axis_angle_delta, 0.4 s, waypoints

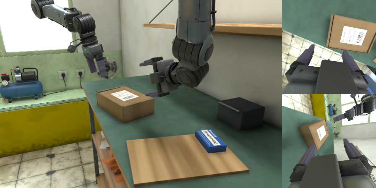R 255 -247 183, -2 95 -31, -1 31 95, 94. L 198 50 162, 21 0 -98, 2 -100 0, 94. Base. Camera -169 -836 378, 53 79 -32, 83 -56 -1

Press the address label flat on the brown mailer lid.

right position: 0.0 -0.1 0.0
left position: 0.0 0.2 0.1; rotation: 0.84 0.27 0.46 0.1
